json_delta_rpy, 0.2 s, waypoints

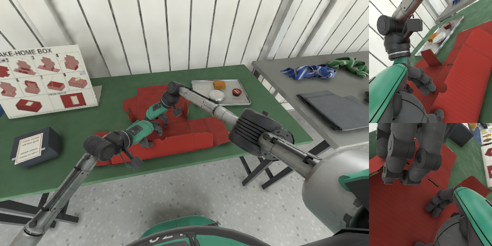R 553 20 17, 1 0 -100, -2 100 0, 54, tips 16 10 124, 24 80 125, 7 78 124, -10 41 61, -21 40 55. L 445 32 77, 24 -24 -94, -66 67 -34, 35, tips 18 -25 123, 23 -74 125, 6 -75 123, -10 -40 62, -21 -40 55. Base. Head -11 46. Camera 108 -16 560, 63 -14 -77, -20 -98 1

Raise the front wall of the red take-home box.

{"right": {"position": {"x": -2.0, "y": -3.6, "z": -19.2}, "rotation": {"roll": 0.3, "pitch": 0.4, "yaw": 0.2}, "grip": 0.40, "thumb": {"thumb_x": -1.0, "thumb_y": 7.2, "thumb_z": 0.1}, "index": {"index_x": 0.2, "index_y": -1.3, "index_z": 0.5}, "middle": {"middle_x": 0.0, "middle_y": 0.3, "middle_z": 0.2}, "ring": {"ring_x": -0.2, "ring_y": 0.4, "ring_z": 0.4}, "little": {"little_x": 0.8, "little_y": 0.0, "little_z": 0.4}}, "left": {"position": {"x": 14.8, "y": 4.0, "z": -14.0}, "rotation": {"roll": -1.9, "pitch": -1.6, "yaw": 3.0}, "grip": 0.20, "thumb": {"thumb_x": -2.0, "thumb_y": -10.0, "thumb_z": -2.0}, "index": {"index_x": 0.0, "index_y": 7.0, "index_z": -1.0}, "middle": {"middle_x": 0.0, "middle_y": 7.0, "middle_z": 0.0}, "ring": {"ring_x": 0.0, "ring_y": 0.0, "ring_z": -3.0}, "little": {"little_x": 0.0, "little_y": 0.0, "little_z": -2.0}}, "base": {"forward": -0.1, "left": -0.1, "turn_left": 0.0}}
